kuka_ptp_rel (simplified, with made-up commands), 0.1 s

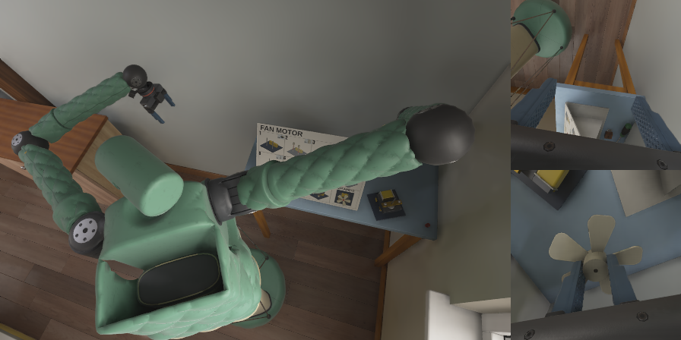R joints 27 133 -81 112 124 -40 8, 198 -880 222, 1 1 -100, 67 74 1, 27. L joints 92 36 -80 117 104 -90 -43, 622 7 383, -12 -17 -98, 82 -58 0, 90. Torso joints 905. Base. Camera -312 -313 1296, 49 1 -87, -24 -96 -15

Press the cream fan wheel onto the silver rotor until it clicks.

R: PTP_REL {A1 1.42, A2 0.49, A3 -2.55, A4 -0.23, A5 -0.50, A6 0.79, A7 -2.28}
R: GRIP(17.0)
